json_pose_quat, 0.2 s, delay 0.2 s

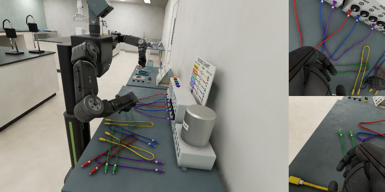R 237 -92 91, -49 1 -87, 15 99 -8, 11, tips 14 23 91, 15 56 92, 5 37 62, -8 34 55, -18 33 50. L 331 241 366, -27 -91 -32, -43 -18 88, 11, tips 15 -23 90, 14 -56 92, 5 -36 62, -8 -34 56, -18 -32 50. Base. Camera 405 -978 628, -1 91 -41, 99 6 9
{"right": {"position": [0.237, -0.092, 0.091], "rotation": [0.251, -0.083, -0.964, 0.018], "gripper": 0.011, "thumb": [0.014, 0.023, 0.091], "index": [0.015, 0.056, 0.092], "middle": [0.005, 0.037, 0.062], "ring": [-0.008, 0.034, 0.055], "little": [-0.018, 0.033, 0.050]}, "left": {"position": [0.331, 0.241, 0.366], "rotation": [0.583, 0.769, -0.262, 0.024], "gripper": 0.011, "thumb": [0.015, -0.023, 0.090], "index": [0.014, -0.056, 0.092], "middle": [0.005, -0.036, 0.062], "ring": [-0.008, -0.034, 0.056], "little": [-0.018, -0.032, 0.050]}, "base": [0.000, 0.000, 0.000]}

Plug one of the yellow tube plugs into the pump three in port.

{"right": {"position": [0.200, -0.082, 0.043], "rotation": [0.235, -0.008, -0.972, -0.003], "thumb": [0.015, 0.023, 0.090], "index": [0.015, 0.055, 0.092], "ring": [-0.009, 0.034, 0.055], "little": [-0.018, 0.033, 0.051]}, "left": {"thumb": [0.014, -0.023, 0.091], "index": [0.014, -0.057, 0.092], "middle": [0.005, -0.037, 0.062]}}
